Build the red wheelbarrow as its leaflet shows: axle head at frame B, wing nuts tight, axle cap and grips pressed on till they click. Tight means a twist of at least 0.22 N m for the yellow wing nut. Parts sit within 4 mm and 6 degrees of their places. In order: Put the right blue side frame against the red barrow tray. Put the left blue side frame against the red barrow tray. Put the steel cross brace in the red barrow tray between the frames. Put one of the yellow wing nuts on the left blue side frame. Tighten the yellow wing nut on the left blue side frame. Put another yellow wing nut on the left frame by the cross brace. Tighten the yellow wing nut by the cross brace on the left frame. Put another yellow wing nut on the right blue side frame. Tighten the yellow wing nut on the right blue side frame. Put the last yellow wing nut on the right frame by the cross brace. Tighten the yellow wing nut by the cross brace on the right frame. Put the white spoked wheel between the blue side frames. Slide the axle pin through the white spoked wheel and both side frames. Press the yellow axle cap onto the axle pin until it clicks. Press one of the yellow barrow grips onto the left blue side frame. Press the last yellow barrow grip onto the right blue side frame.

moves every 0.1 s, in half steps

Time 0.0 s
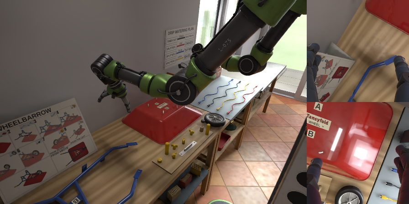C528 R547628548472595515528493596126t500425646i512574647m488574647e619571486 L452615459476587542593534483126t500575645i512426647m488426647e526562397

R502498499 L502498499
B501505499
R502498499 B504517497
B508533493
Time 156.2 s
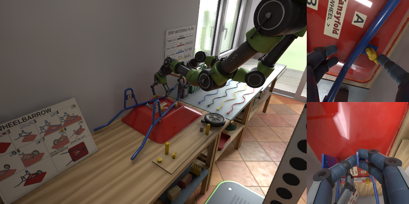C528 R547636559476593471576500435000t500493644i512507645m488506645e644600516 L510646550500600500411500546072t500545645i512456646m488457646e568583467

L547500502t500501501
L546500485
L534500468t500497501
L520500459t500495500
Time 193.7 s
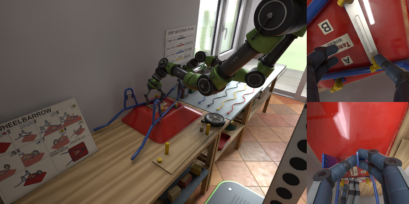C528 R547636559476593471576500435000t500493644i512507645m488506645e644600516 L499646527500600500404500471065t500539646i512457647m488457646e565587461

L471498509t500506500
L477498513t500506499
L485498514t500506499
hold
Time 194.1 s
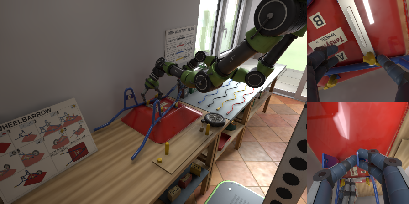C528 R547636559476593471576500435000t500493644i512507645m488506645e644600516 L495646528500600500405500470070t500544645i512457647m488457646e563584463

Lt500504500
hold
Lt500501500
hold
Lt500499500
L500500500500498500500t500500501i500504500m500504500
L497498499501486502500i500505500m500505500
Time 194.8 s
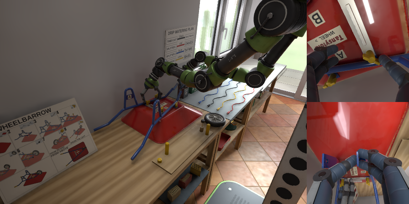C528 R547636559476593471576500435000t500493644i512507645m488506645e644600516 L495646529500600500405500470072t500547645i512458647m488458646e562583464

L495498498504470505500i500505500m500505500
L491498500505450506500i500505500m500505500
Rt500525486i500474485 L491500500509436509500t500501499i500505500m500505500
L489500501509424509500i500505500m500505500
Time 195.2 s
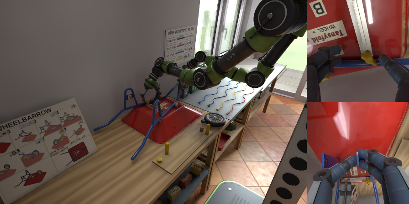C528 R547636559476593471576500435000t500493644i512507645m488506645e644600516 L494646529497600502413499451066t500547646i512464647m488464646e561581466

L488500499510418511500i500505500m500505500
L488498497510414511500i500505500m500505500
L487498495510416511500i500505500m500505500
L486496493507422510500i500505500m500505500
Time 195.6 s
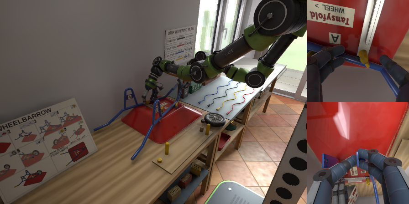C528 R547636559476593471576500435000t500493644i512507645m488506645e644600516 L492646529490599505443498418062t500548645i512469647m488469646e557575471

L486496493506432508500i500505500m500505500
L488496493505446506500i500505500m500505500
L491498491504460505500i500505500m500505500
L496500491504474503500i500505500m500505500
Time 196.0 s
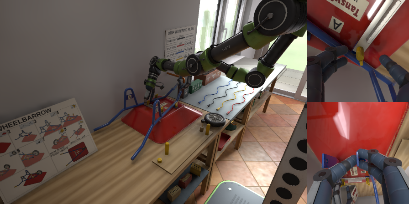C528 R547636559476593471576500435000t500493644i512507645m488506645e644600516 L489646528484599504473500404056t500548645i512475647m488475646e552568476

Li500505500m500505500
Li500505500m500505500
L500498496i500505500m500505500
L500498496i500505500m500505500
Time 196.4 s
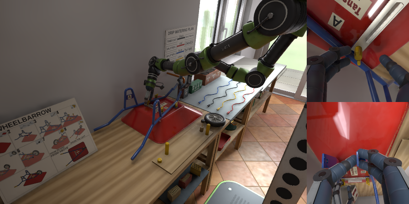C528 R547636559476593471576500435000t500493644i512507645m488506645e644600516 L489646528483599504478500402051t500548645i512481647m488481646e552567476

Li500505500m500505500
L502500495i500505500m500505500
Li500505500m500505500
Li500505500m500505500
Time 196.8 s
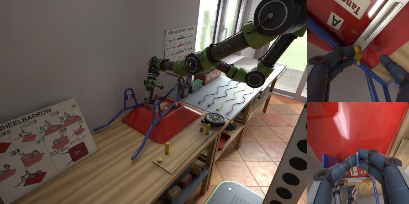C528 R547636559476593471576500435000t500493644i512507645m488506645e644600516 L489646527483599504478500402045t500548645i512486647m488486646e552567475

Li500505500m500505500
Li500500499m500505500
Li500500499m500505500
Lm500505500
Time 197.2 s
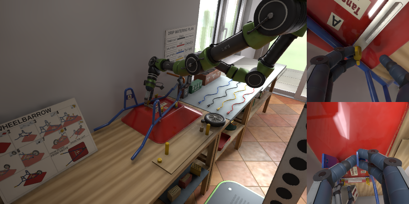C528 R547636559476593471576500435000t500493644i512507645m488506645e644600516 L489646527483599504478500402042t500548645i512487647m488491647e552567475

Lt500496500i500504499m500502499
Lt500484499i500512496m500509495
Lt500472496i500520491m500518490
Lt500466491i500525487m500524486
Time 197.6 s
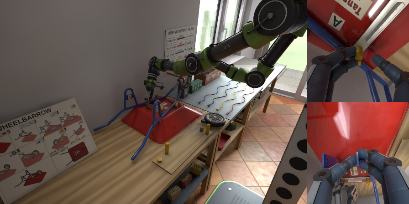C528 R547636559476593471576500435000t500493644i512507645m488506645e644600516 L489646528484599504478501402017t500529643i512492645m488496644e552567476

Lt500476493m500521488
Lt500480492i500528487m500525488
Lt500484494i500526488
Lt500483494i500526488
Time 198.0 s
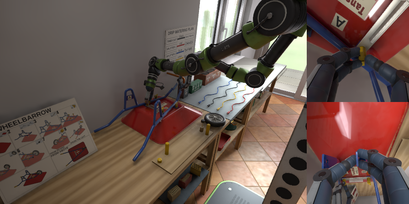C528 R547636559475593471576500435000t500493645i512506645m488506645e644600515 L489646528484599504478501402004t500521641i512498645m488503644e552567476

L498496492498504501500i500526486
L500496491498518501500t500481493
L499498489498532501500t500481492
L499498489499544503500
